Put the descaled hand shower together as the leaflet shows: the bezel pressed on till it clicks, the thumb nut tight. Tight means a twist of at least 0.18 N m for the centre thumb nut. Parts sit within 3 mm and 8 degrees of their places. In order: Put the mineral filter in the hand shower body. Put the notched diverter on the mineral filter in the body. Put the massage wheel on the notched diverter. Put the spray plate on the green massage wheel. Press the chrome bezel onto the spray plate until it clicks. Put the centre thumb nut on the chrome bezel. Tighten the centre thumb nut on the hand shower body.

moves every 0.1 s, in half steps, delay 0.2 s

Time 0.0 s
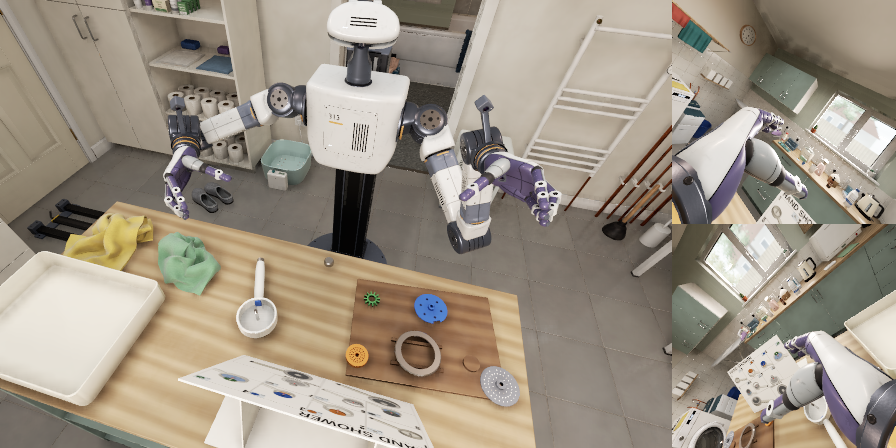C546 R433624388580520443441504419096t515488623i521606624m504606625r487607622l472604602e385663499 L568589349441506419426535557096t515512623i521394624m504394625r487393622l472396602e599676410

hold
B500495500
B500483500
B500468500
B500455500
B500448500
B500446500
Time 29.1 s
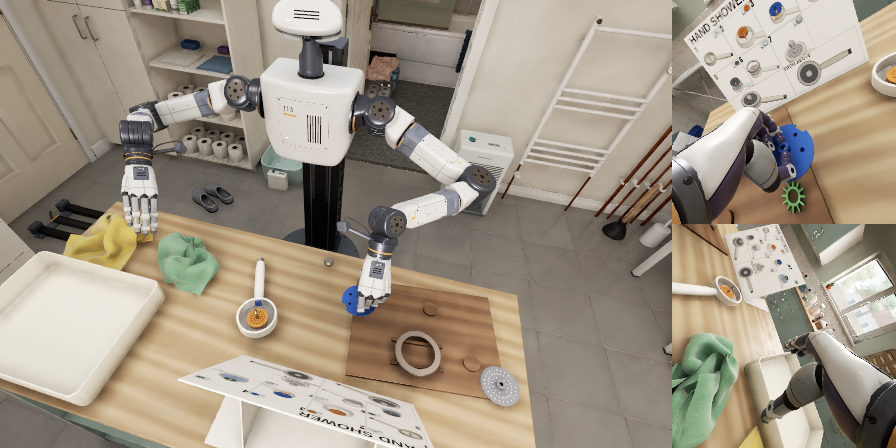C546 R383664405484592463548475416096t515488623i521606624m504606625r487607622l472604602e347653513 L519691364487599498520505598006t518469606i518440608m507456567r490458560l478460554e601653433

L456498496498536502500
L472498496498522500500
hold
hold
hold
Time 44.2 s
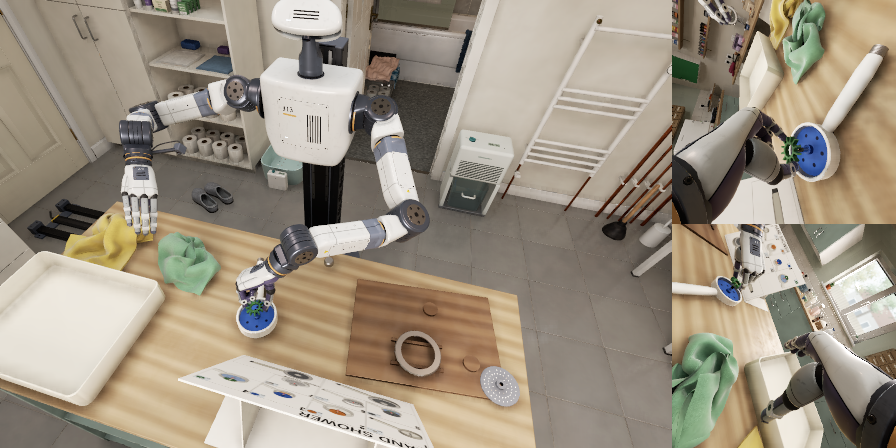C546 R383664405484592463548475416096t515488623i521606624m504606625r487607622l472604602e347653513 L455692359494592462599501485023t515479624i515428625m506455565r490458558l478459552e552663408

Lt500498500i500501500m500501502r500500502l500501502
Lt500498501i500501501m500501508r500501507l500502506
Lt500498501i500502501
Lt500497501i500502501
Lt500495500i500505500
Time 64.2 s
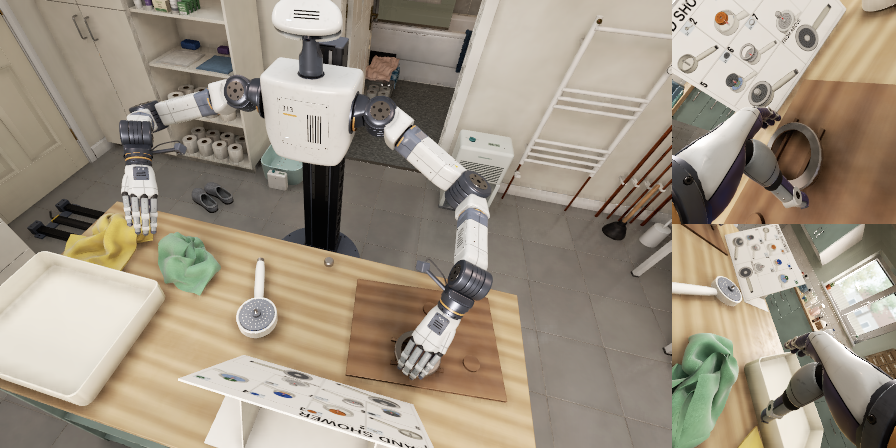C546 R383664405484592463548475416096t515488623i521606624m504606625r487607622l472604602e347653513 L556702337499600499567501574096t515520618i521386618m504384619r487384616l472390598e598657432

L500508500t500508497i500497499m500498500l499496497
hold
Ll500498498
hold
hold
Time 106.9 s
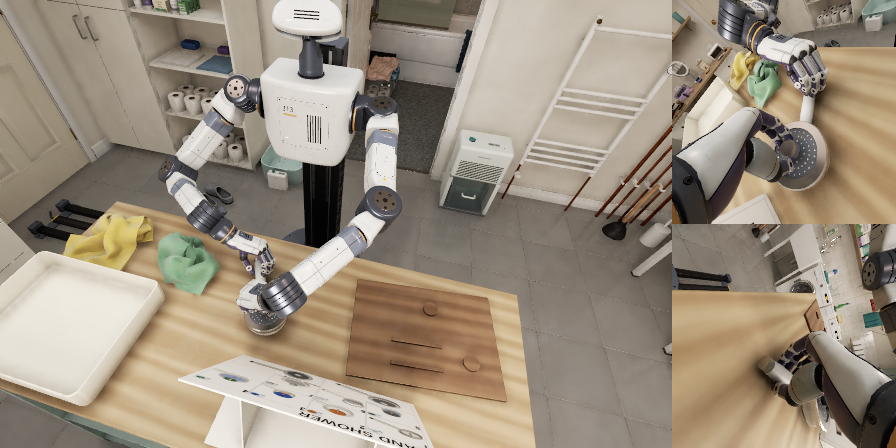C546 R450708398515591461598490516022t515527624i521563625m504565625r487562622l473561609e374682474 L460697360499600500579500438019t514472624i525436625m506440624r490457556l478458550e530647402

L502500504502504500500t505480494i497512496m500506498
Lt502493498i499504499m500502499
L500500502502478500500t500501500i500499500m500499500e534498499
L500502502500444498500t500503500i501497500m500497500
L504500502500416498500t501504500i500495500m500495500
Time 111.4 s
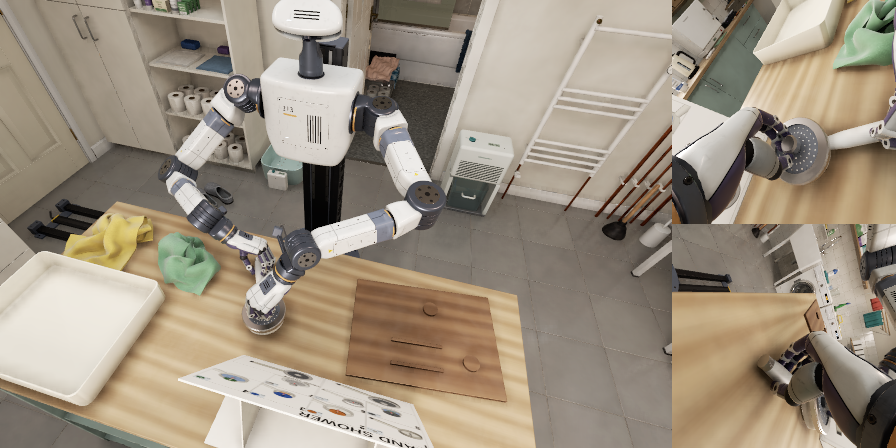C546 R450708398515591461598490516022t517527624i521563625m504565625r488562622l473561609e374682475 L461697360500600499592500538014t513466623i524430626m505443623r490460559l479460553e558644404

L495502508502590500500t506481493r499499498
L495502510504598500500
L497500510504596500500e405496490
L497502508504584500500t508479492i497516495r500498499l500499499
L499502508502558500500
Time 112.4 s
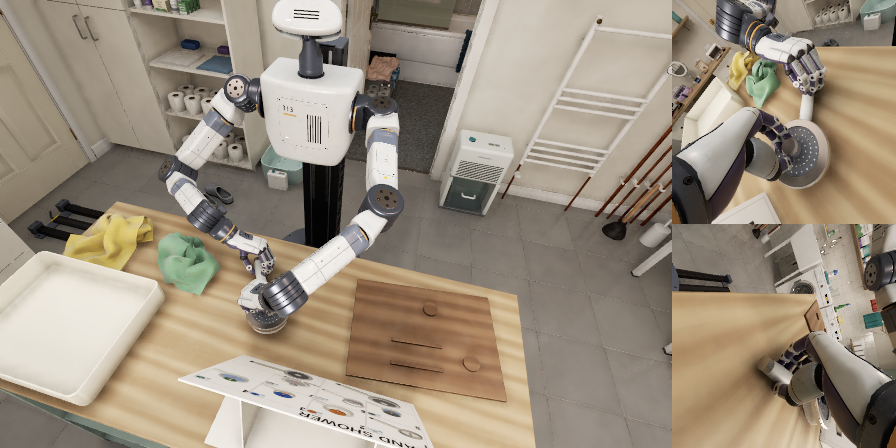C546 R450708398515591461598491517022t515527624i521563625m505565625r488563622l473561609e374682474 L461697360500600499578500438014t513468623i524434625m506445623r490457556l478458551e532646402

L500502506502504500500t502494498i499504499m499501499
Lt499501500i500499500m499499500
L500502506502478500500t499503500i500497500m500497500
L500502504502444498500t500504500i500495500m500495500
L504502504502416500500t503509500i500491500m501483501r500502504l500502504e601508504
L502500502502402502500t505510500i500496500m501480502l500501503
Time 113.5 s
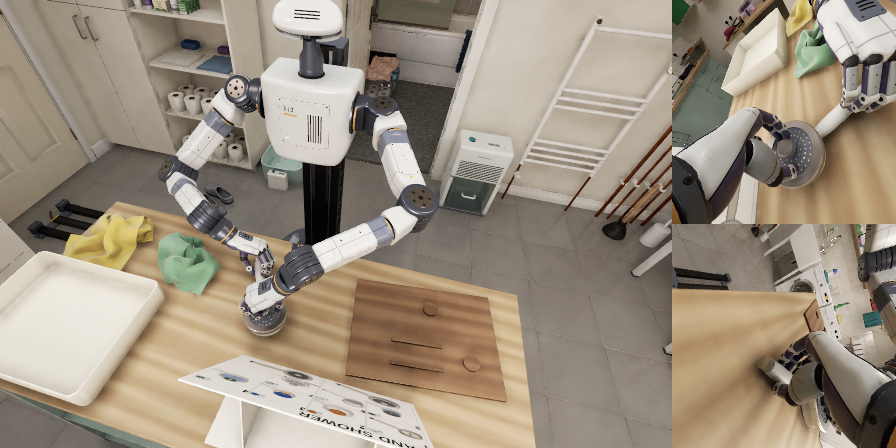C546 R450708397515591461598490516022t516527624i521563625m504565625r487562622l473561609e374682474 L461697361500600500597500522042t515481624i524426625m506423625r490459563l479461556e557644404

L500500500500416500500r500500502
L498500500500410500500r500500502l500500502
L498500498500404500500
L498500498500398500500
L498500498500394500500l501500501
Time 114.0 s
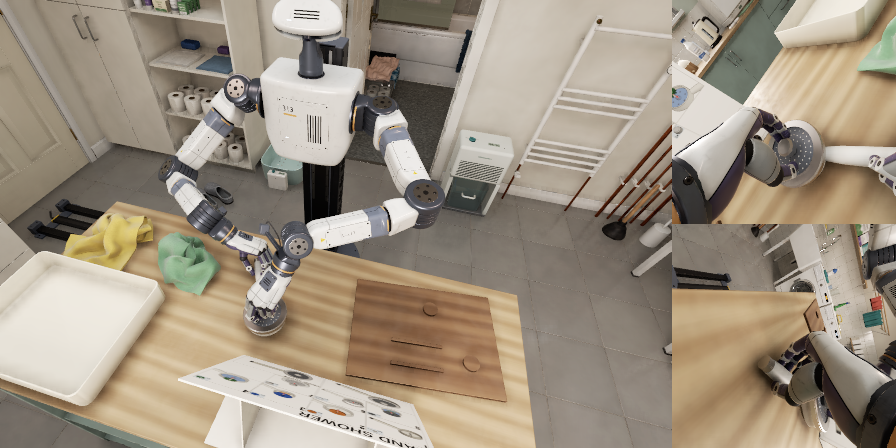C546 R450708397515591461598490516022t516527624i521563625m504565625r487562622l473561609e374682474 L461697361500600500556500583039t515481624i524426625m506426625r490459565l478461559e554643403

L500502500500390498500e409510493
L500500500500398498500
Rt502519494i499494498m500494499 L500500500500412498500
L500502502502436498500
L500502502502466498500
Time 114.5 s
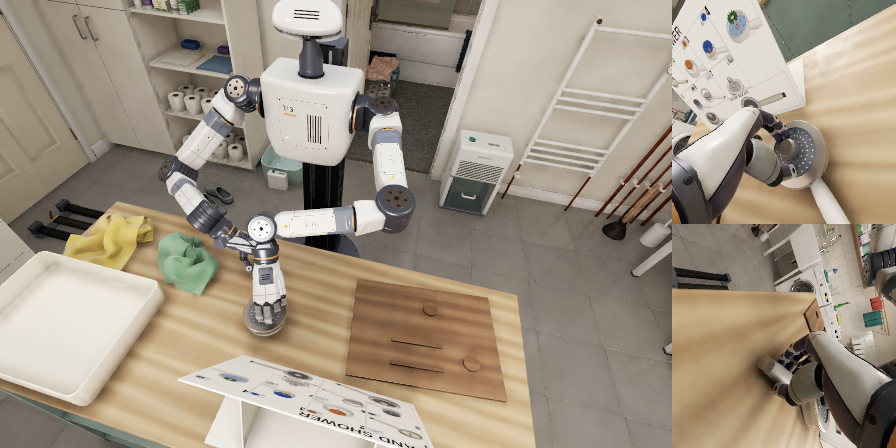C546 R450708397515591461598490516022t516527624i521563625m504565625r487562622l473561609e374682474 L461697361499600499469500595039t515480624i524426625m506426625r490459566l479461560e534647402

hold
hold
L500502502502496500500t500498500i500503500m500503500
L498502502502490500500t500496500i500505500m500504500
Li500505500m500504500
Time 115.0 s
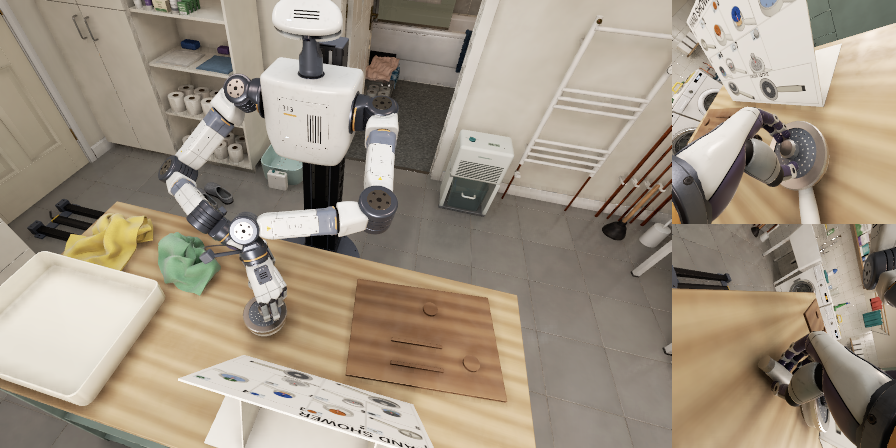C546 R450708397515591461598490516022t515527624i521563625m504565626r487562622l473561609e374682474 L461697361500600500449500586039t515480624i524427625m506426625r490459566l479461560e529648402

Lt500497500i500505500m500504500
Lt500497500i500505500m500504500
Li500500499m500504501
L500502500t499497501i500499500m500504501
L500502500500504500500t499497501m500505500
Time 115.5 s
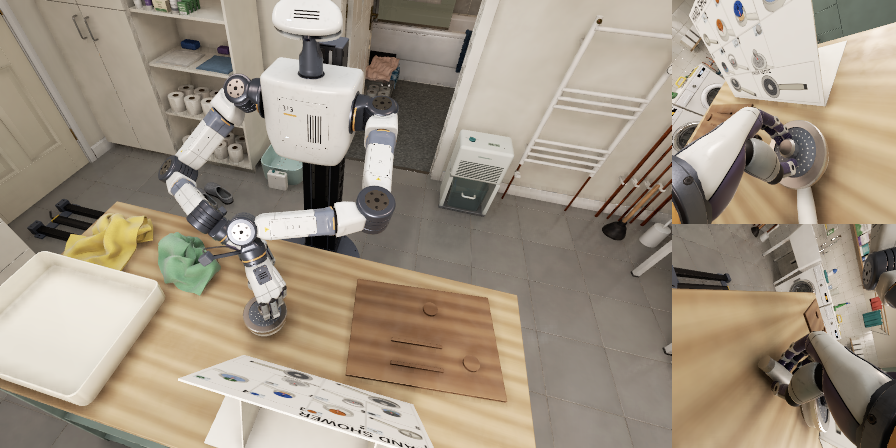C546 R450708397515591461598490516022t515527624i521563625m504565626r487562622l473561609e374682474 L461698361500600500445500584027t516475624i524432626m506434625r490459566l479461560e528648403

L500500500500530500500t500496500m500506499e530490496
L500500500500560500500t500494500m500501499
L500500500500584500500t500498499i500502499m500502499
L500500500500600500500t501490497i499506499m500505498r500500499l500500499e590484499
L500500500500606502500t502482494i499512497m500510496r500500497l500500497
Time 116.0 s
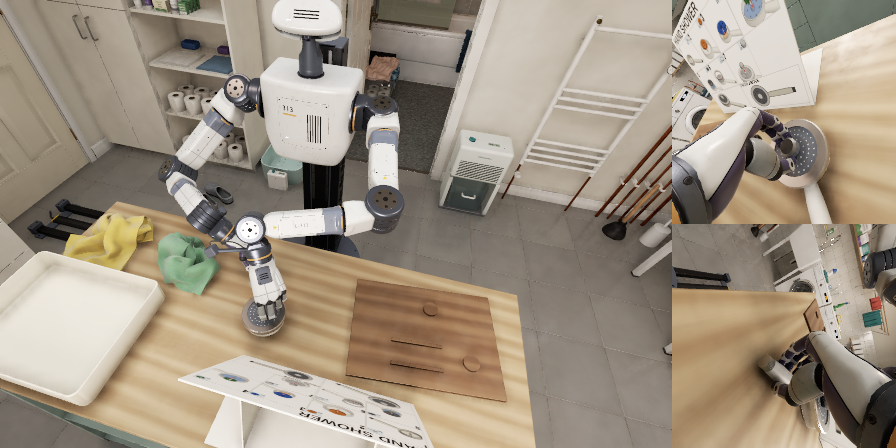C546 R450708397515591461598490516022t516528624i521563625m504565626r487561622l473561609e374682474 L461698361500600500479500598023t515471625i524430626m506437625r490459566l479461560e538646402

L500500502500608502500t502477491i498515496m499511495
L498500504500604502500t502483494i498517495r500500497l501500497e571488510
Rt500517495m500493498 L498500506500600502500t502489496i498520494r500500497l501499498e549476506
L497500508502592502500t501495499i498522494l501499498
L495502510502586502500t501496499i499521495r500500497l500500498
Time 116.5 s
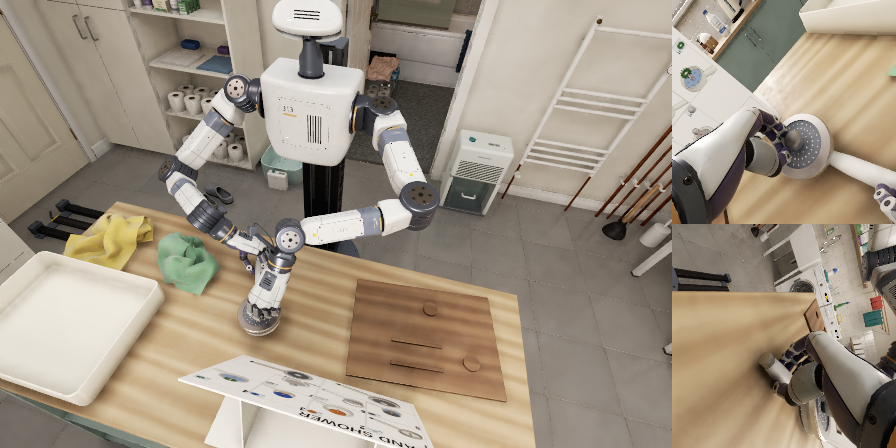C546 R450708398515591461598490516021t518528624i521564625m504565626r488560621l473561609e374682475 L461697360501600499564500577003t516455620i523428626m505448621r490459562l479460556e556642403

L493504513502582502500l500500498
Rt498517495r501496498 L493506515504582502500t504494498i500520494r500499497l500500498
L493504515504582500500t506492497l500499498
L493504515504586500500t507485494i499515496m500505500r500499498l500499498
Rr500495498 L495506514504594500500t508484494m500505499r499499498
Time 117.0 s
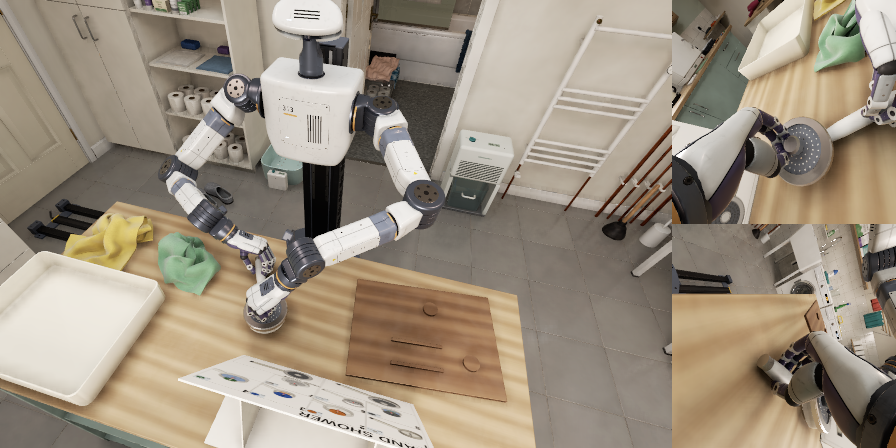C546 R451708399515591461598491516022t516528624i521564625m504566626r488563622l473561609e374682475 L462697359500600499599500516003t509459621i523435625m505448621r490459558l479460553e555644403

L495506512504598500500l500499499
L497506510504590500500t509483494i498513496m500505498r499499499e403496492
L499504508502572500500r500499499
Rt502518495i499495498m500492497r500495498 L501504508502542498500t509482493i499513496m500506498
hold
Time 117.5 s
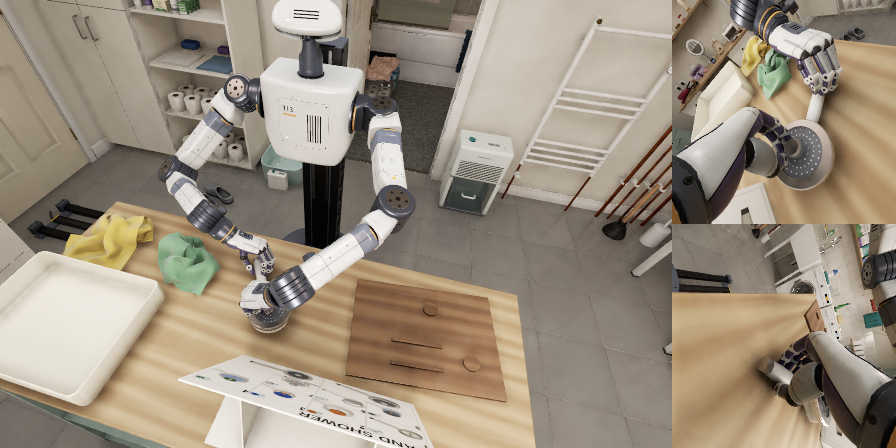C546 R450708398515591461598490516022t514527624i521563625m504566626r488564621l473561609e374682474 L460697360499600499582500443001t509459621i523438625m505449622r490458556l478458551e535645402

hold
Lt508482493i498511496m500507496
Rt505519495i500496500r501495499
L502502504t507486495i498507498m500504498r500500501
L502500504t506502500i499497500m501491501r500501502l501502503
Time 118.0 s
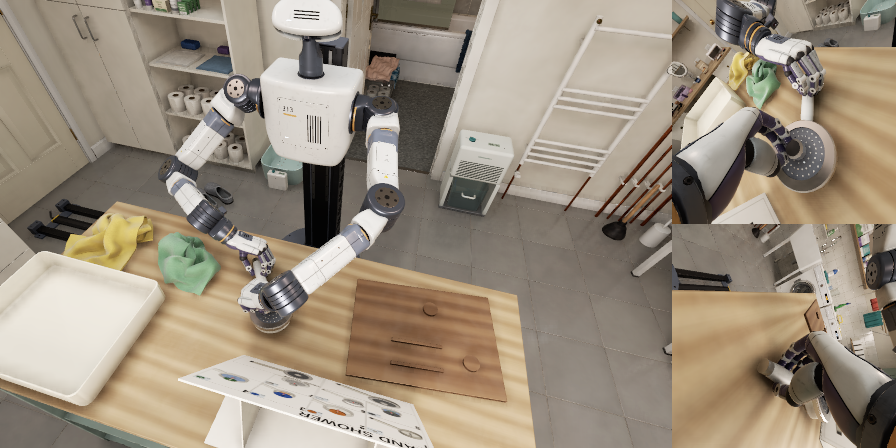C546 R450708398515591461598490516023t513527624i520563625m505566626r488565621l473561609e374682474 L461697361500600499578500438000t509458621i524441624m506449623r490457556l478458551e532645402

L502496504t505519503i501486501m500483502r500502506l500501505
L502492504t505524503i501483501m500479502r500502509l501502507
L502486502t505525503m500484502l500501505
Rt507519495i500496498r500495498 L502482502t506518500l501501503
L504480504502502500500t503508500l500500501
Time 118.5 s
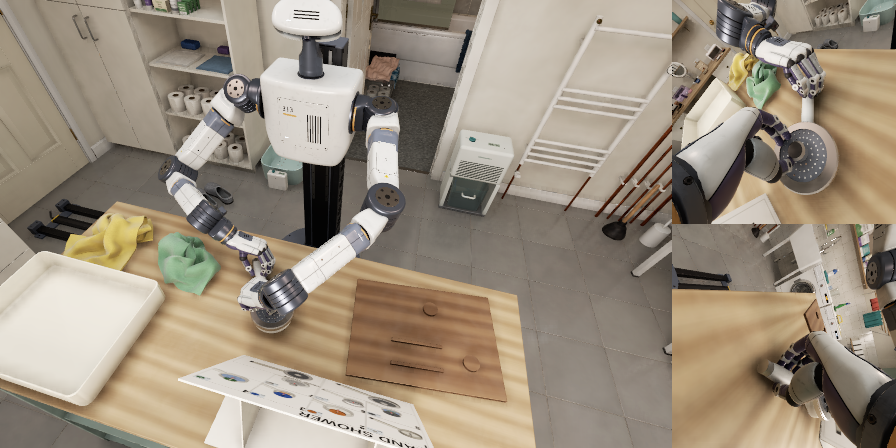C546 R450708397515591461598490516023t514527624i521562626m505566626r489565622l473561609e374682474 L461696361500600500578500438039t514480624i524426625m506427625r490460565l479461558e533644401

L513484509500508500500t500499500m500499500l500500501
L515492511500490500500t498495500
L508496505500456500500
L504500502502426500500t499497500e589502507
L502500500500406500500
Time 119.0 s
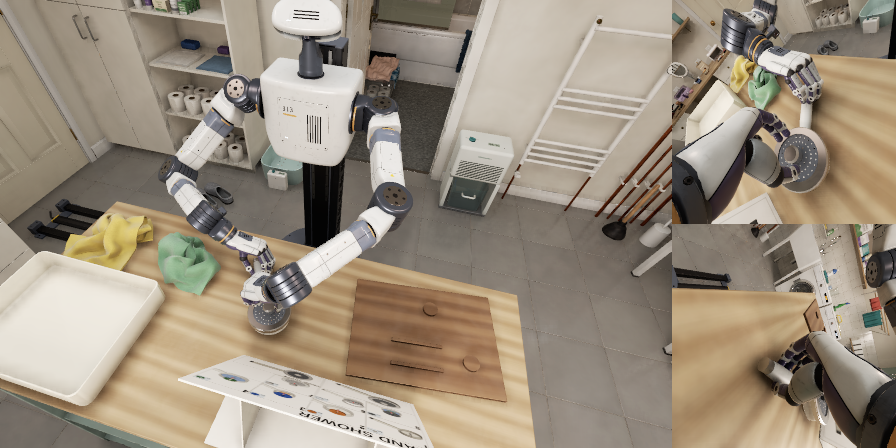C546 R450708397515591461598490516022t515527624i521563625m505566626r488564621l473561609e374682474 L463692363500600500585500447045t515484624i524424625m506424626r490460566l478461560e541644401

L500500500500402502500
Ri499495499r500498499 L498498502500408502500
L498500500500416502500
L498500500500420502500
L498500500500420502500
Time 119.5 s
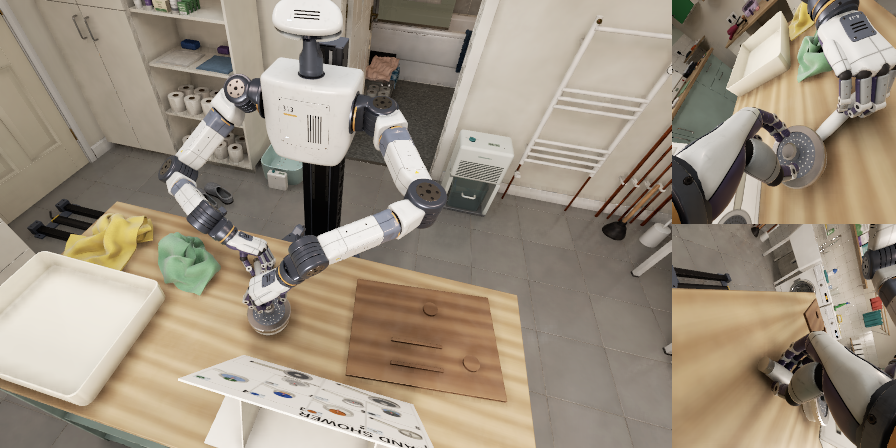C546 R450708397515591461598490516022t515527624i520563625m505566626r488564621l473561609e374682474 L463692363501600500597499524043t515482624i524424625m506424626r490460566l478461560e559640404

L498500500500418500500
L498500500500412500500
L498500500500406500500
L500500498500400500500
L498500498500396500500
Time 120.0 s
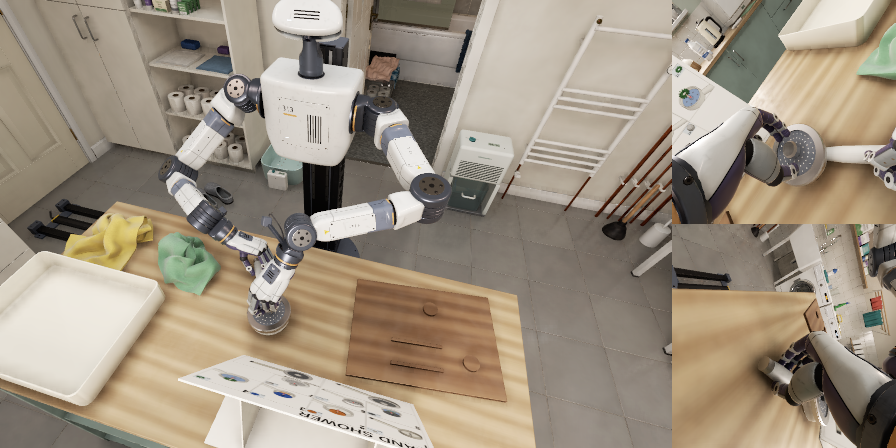C546 R450708397515591461598490516022t515527624i520563625m504566626r488564621l473561609e374682474 L463692363500600500554500584043t515482624i524424625m506424626r490460566l478461560e558638403

L498500500500392498500e411506487
Rr500499500 L500500500502396498500
L500500500502408498500
L500502502502428498500
L500502502500458498500
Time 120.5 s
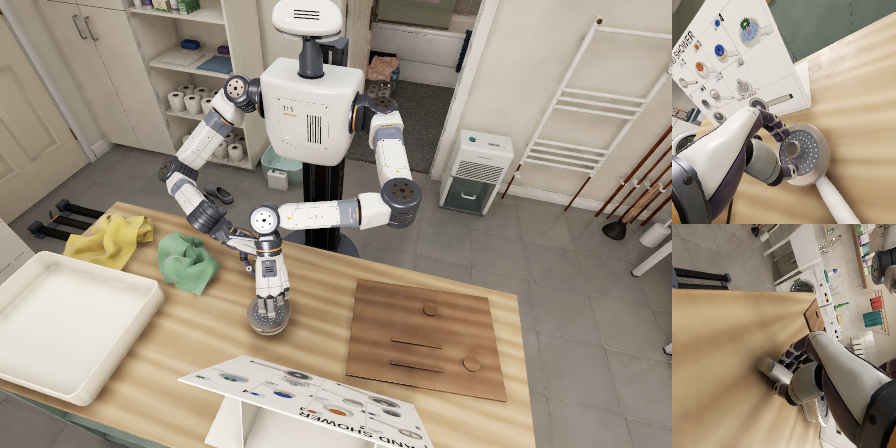C546 R450708397515591461598490516022t515527624i520564625m504566626r488564621l473561609e374682474 L463692362499600500469500595043t515482624i524424625m506424626r490460566l478461560e538640401

Le480496500
Rt506518494i500494498m499490496
L500500500502500498500
hold
hold
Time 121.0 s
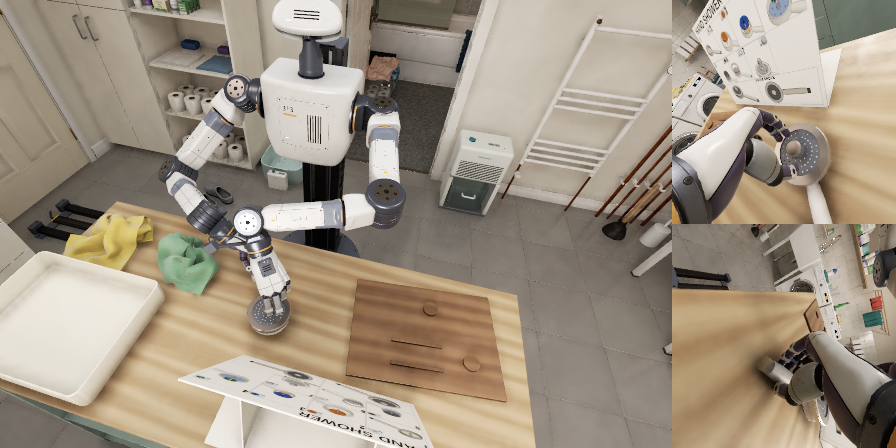C546 R450708397515591461598490516022t515527624i521563625m503566626r488564621l473561609e374682474 L463692363500600500452500588043t515482624i524424625m506424626r490460566l478461560e533641401

L500502494500496500500
L501506488500490500500
L501514490
L500522496500496500500
L500524500
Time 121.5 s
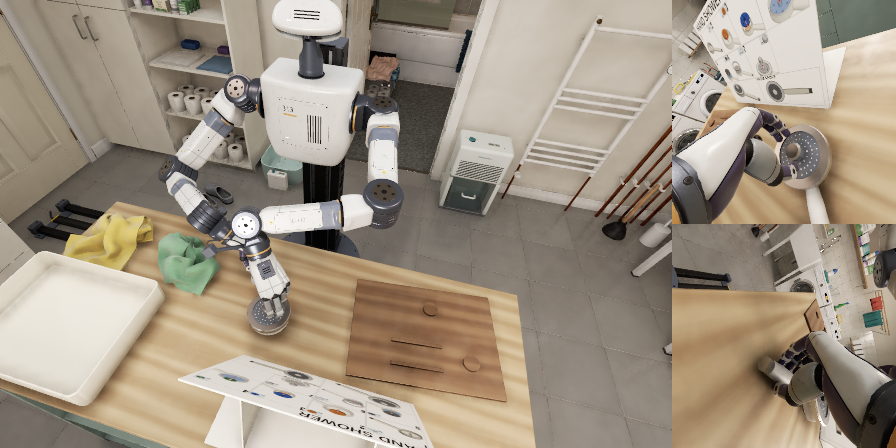C546 R450708397515591461598490516022t515527624i521563625m503566625r488564621l473561609e374682474 L463693361500600500448500585043t515482624i524424625m506424626r490460566l478461560e531641401

L500522500
L500514500
hold
hold
hold
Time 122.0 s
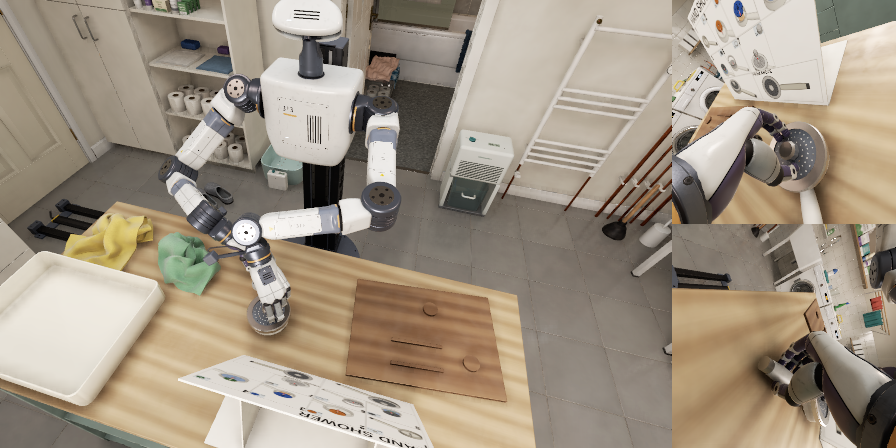C546 R450708397515591461598490516022t515527624i521563625m503566625r488564621l473561609e374682474 L463698361500600500448500585043t515482624i524424625m506424626r490460566l478461560e531644401

Lt500495500i500505500m500506500
hold
Li500505500m500506500
Lt500496500i500505500m500506500
Lt500496500i500505500m500506500
Rt505518495m501491497r500500501 Lt500496500i500505500m500506500
Lt500501500i500505500m500506500
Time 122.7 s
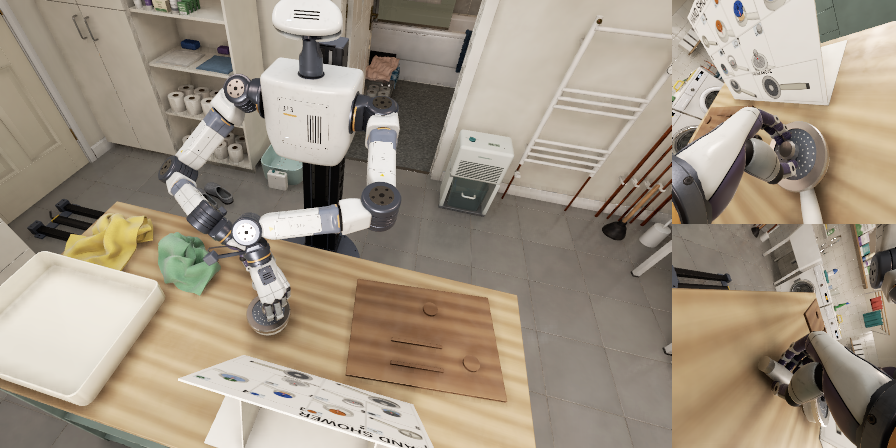C546 R450708397515591461598490516022t515527624i521563625m503566625r488564621l473561609e374682474 L463698361500600500448500585030t515477624i524432625m506433626r490460566l478461560e531644401

Lt500501500i500505500m500506500
Rr500498500 Lt500498500i500501500m500501500
Lt501485497i499505498m500505497r500500499l501500499
Lt502474492i498510496m500509494r500500497l501500497
Lt503467488i497515495m499514493
Lr500500497l500500497
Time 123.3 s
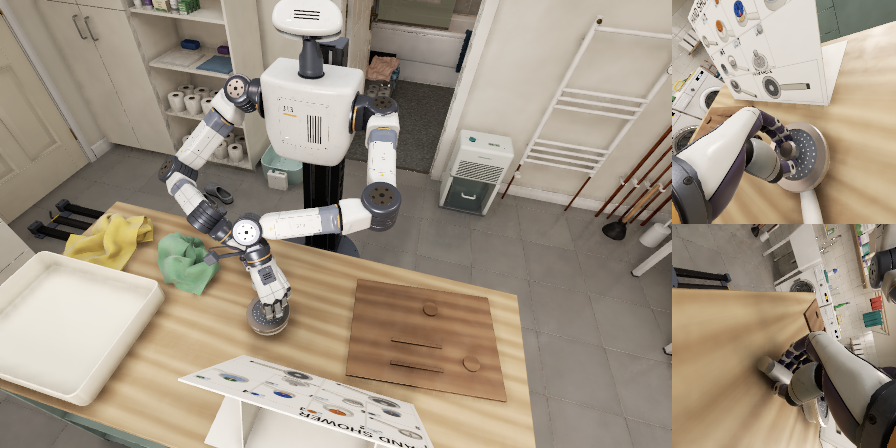C546 R450708397515591461598490516022t515527624i521563625m504566626r488564622l473561609e374682474 L463698361500600500448500585023t515475625i524436625m506439625r490460565l479461559e531644401

Li498516495m499514494r500500497l500500498
Ll501500498
Lr500500497l501499498
hold
L500500498i497516494m500512494r500499497l500500498
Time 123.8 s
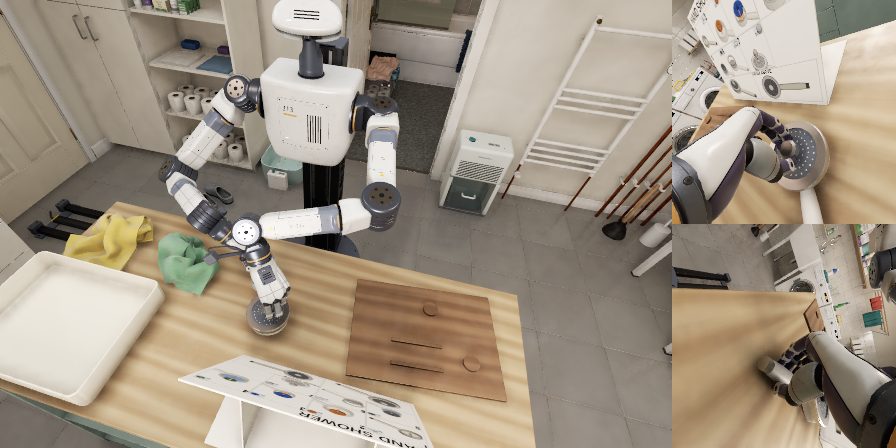C546 R450708397515591461598490516022t515527624i521563625m504566626r488564622l473561609e374682474 L463698361500600500448500585020t515473624i525436625m505441625r490460561l479461555e531644401

L500500498500516500500
L498500498500544500500r500499498l500499498
L500500498500574500500e566484497
L500500500500594500500t503472490i496515495m500510496r499499499l500499499
L498500502500604500500t503470489m500511495l500499499
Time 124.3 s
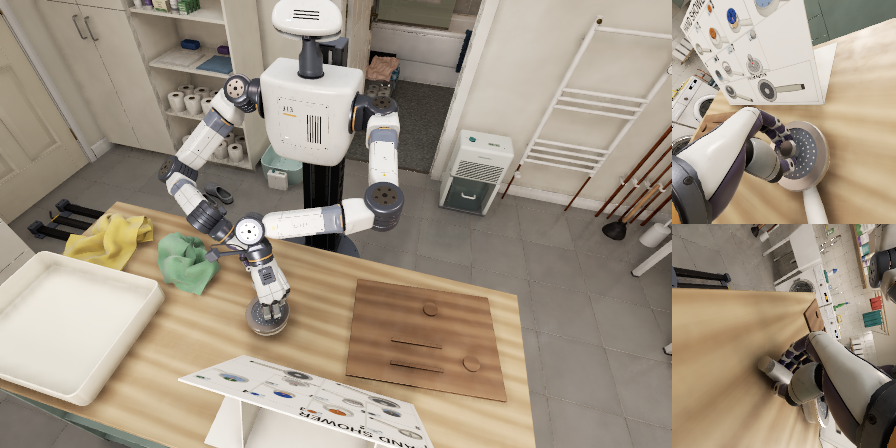C546 R450708397515591461598490516022t516528624i521564625m504566626r488564622l473561609e374682474 L463698361500600500466500594020t515473624i525436625m506441625r490459557l479459552e538642401

L498500504500608500500t503469488i497517494r500499499e585488509
L498500506500604502500r500498499
L498500506500598502500t502471489m499512494e555486510
L498500506502592502500e539478507
L498500506502586502500
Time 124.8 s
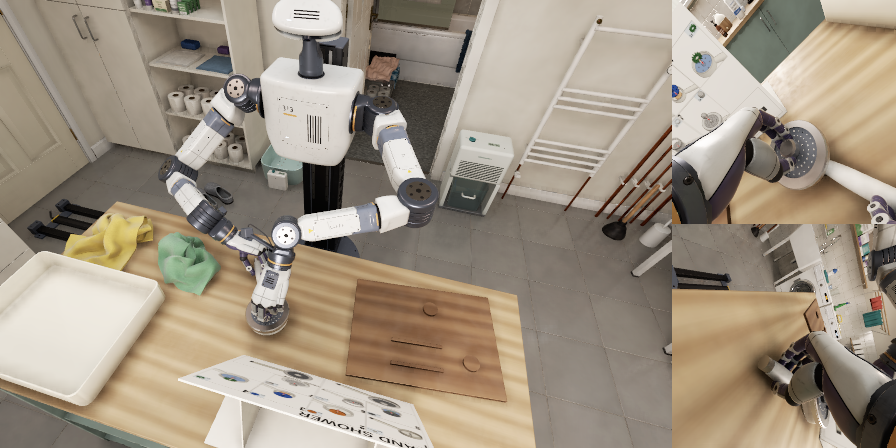C546 R450708398515591461598490516022t516527624i521564625m504566626r488564622l473561609e374682474 L463698361501600500552500585019t515472624i525435626m506440625r490457556l478458551e557639403

L498500506500580502500t504472489i496519493m500513494
L498500506500578502500
L499500508502580500500
L499500508502580500500e466540497
L499500508502588500500e446550496
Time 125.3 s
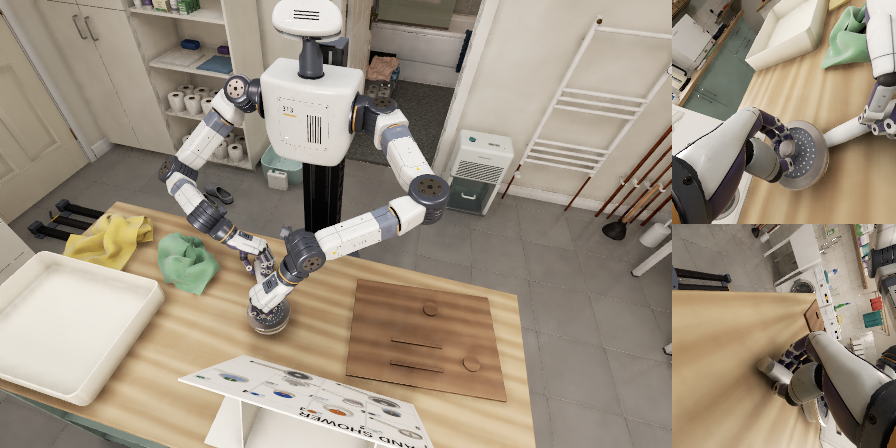C546 R450708398515591461598490516022t516527624i521563625m504566626r488564622l473561609e374682474 L463698361500600499596500529019t514472624i525435626m505440625r490457556l478458551e558640403

L501500508502600500500e419538492
L499500508502598500500
L499500508502584500500
L499500508502556500500i496520493m501510495
L500500506502526498500
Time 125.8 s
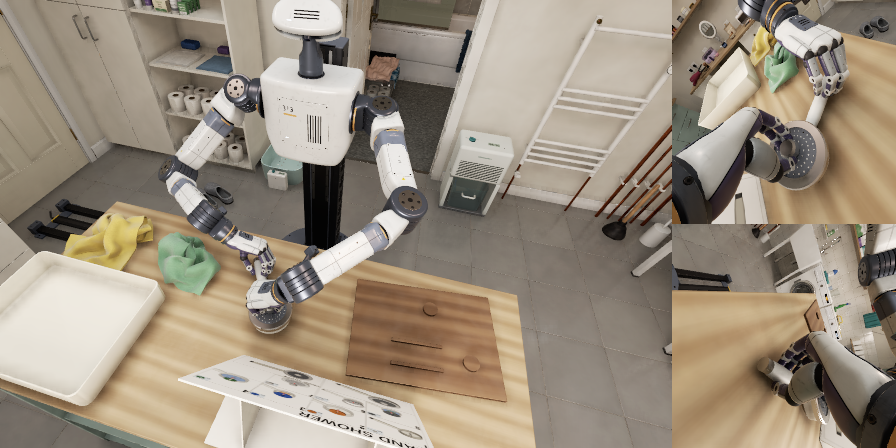C546 R450708398515591461598490516023t515527624i521563625m504566626r488565622l473561609e374682474 L463698361499600499588500453019t518472624i525435626m504442624r490457556l478458551e540647402

Lt498470489m501508496
L500502506502504498500
Ri500495499m500490496r499497499
Lt496470488
Lt496478493i498514495m501506497
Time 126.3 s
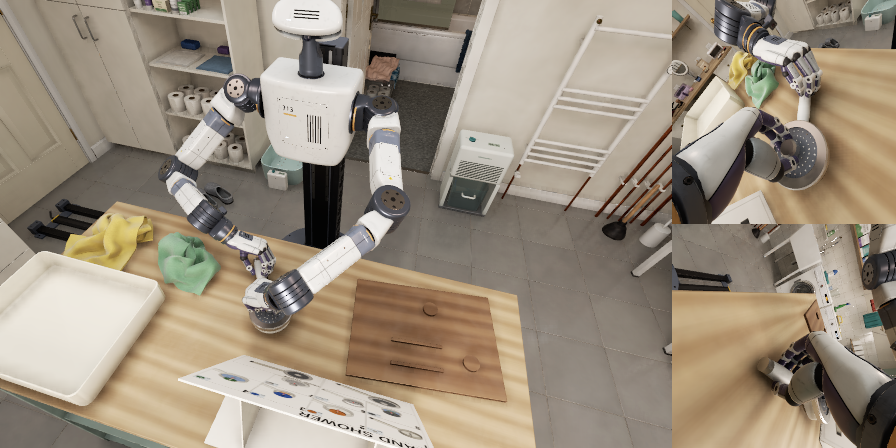C546 R450708398515591461598490516023t515527624i521563625m504567626r488565622l473561609e374682474 L463697361500600499579500439019t520473624i524435626m505443624r490457556l478458551e536646402

L500500506502508500500t499494499i499504499m500502499
L500500506502504500500t500501500i500499500m500499500
L500502506500478500500t500503500i500497500m500497500
L500502504500446498500t499504499i500495500m500493500
L502500504502420500500t497508500i500492500m501485500r500501502l500501501e593502507
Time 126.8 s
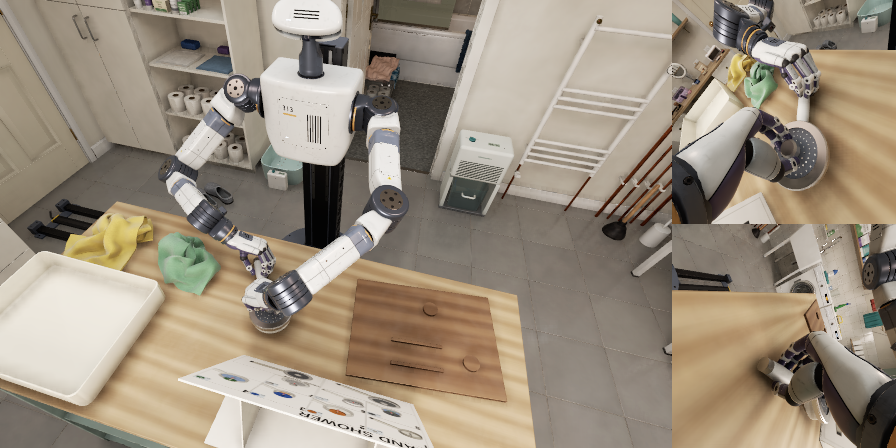C546 R450708398515591461598490516023t515527624i521563625m504567625r487565622l473561609e374682474 L463698362500600500581500442025t520476625i524433626m505440625r490457556l478458551e537647402

L502500502502410502500t497505500i500494500m501484500r500502506l501502505
L500500502500418502500t497502500m502490500r500502504l500502504
L496498504500436502500t498499500m501499501r500502506l500501506
L496500502500464502500i500501500r500501505l500501504
Lt499499500m500502500l501501504
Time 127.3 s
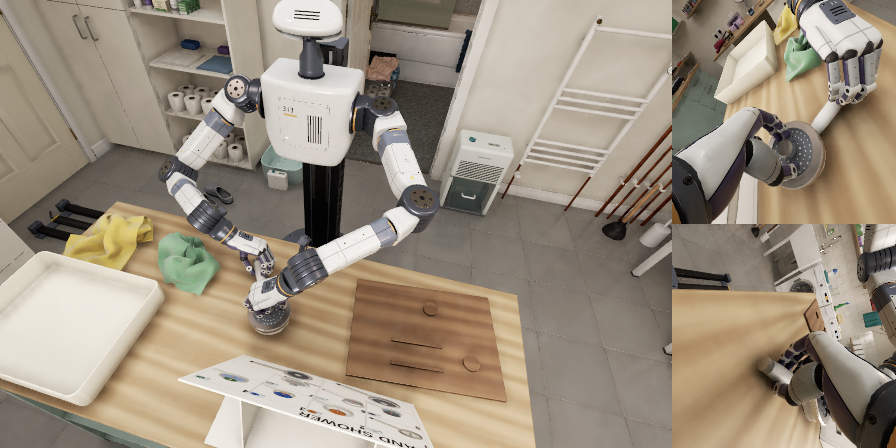C546 R450708397515591461598490516022t516527624i521563625m504566625r487564622l473561609e374682474 L463697362500600500600500506042t516481624i524426626m506424625r490459561l478460556e556646404

L500502500r500500502l501500502
Lr500500501
Lt500499500i500503500m500501500
L498500500500496500500t500495500i500506500m500504500
L496502498500490500500i500506499
L496502498500490500500t500495500i500507500m500505500
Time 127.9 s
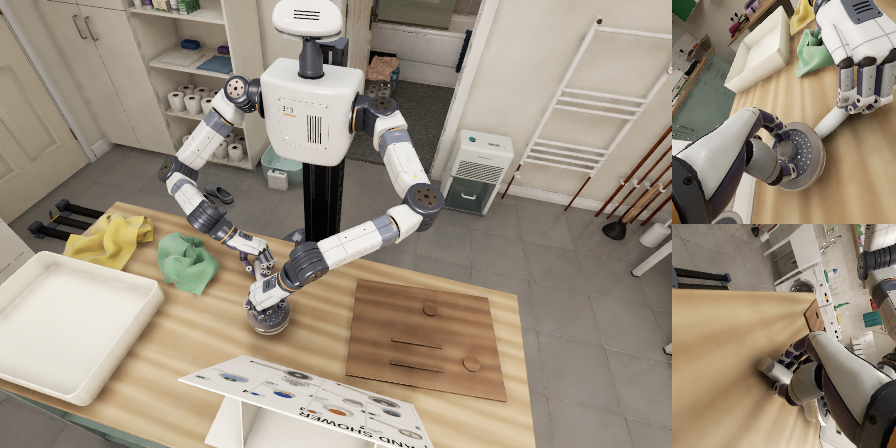C546 R450708397515591461598490516022t516527624i521563625m504566625r487564622l473561609e374682474 L463698362499600500599501513036t515479624i524430626m506427625r490460566l479461560e558646404

Lt500496500i500506500m500504500
Lt500496500i500505500m500504500
Lt500501500i500506500m500505500
Li499501500
Lt500492498i499504498m500502499
L502500500500518498500t502479495i498509497m500506497r500500498l500500498
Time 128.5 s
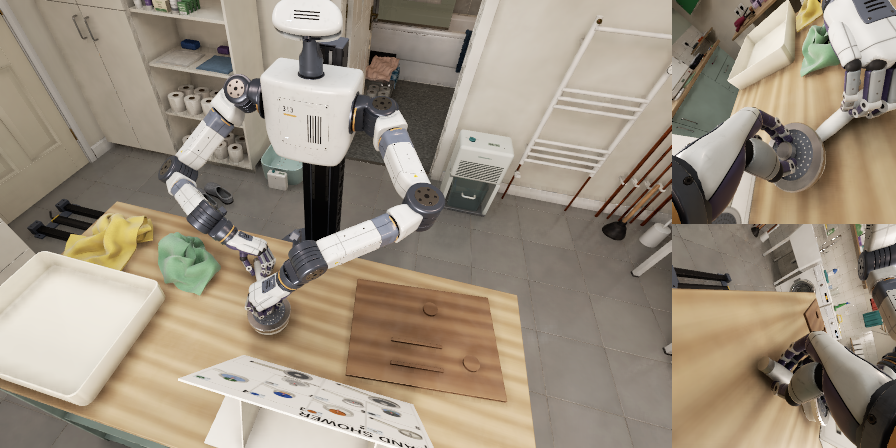C546 R450708397515591461598490516022t516527624i521563625m504566625r487564622l473561609e374682474 L462698362499600500599501517025t515476625i524438626m506435626r490460566l479461560e558645404

L502500500500546498500t503470490i498514495m499511495r500500497
L502500500500572500500t502473491r500500497l501500497
L500500502500590500500t500475491i497516494m500513495r500500497e425504488
L500500502500588500500t498473490i497518494m501513495r500500497l501499497
L502500502500578500500t496472489i497519493m501514494r500500497
